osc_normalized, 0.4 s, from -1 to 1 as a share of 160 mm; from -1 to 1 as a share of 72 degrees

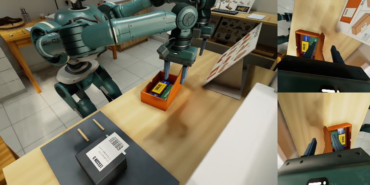R 572 -136 1011, 1 0 -100, -100 8 -1, 50. L 590 121 1011, 2 -1 -100, 100 -6 2, 50. Base. Camera 678 -610 1339, -36 67 -64, 89 46 -1

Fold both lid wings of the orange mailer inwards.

[-0.008, 0.002, -0.051, 0.000, 0.000, 0.000, 0.27, -0.008, 0.002, -0.045, 0.000, 0.000, 0.000, 0.27, 0.000, 0.000, 0.000]
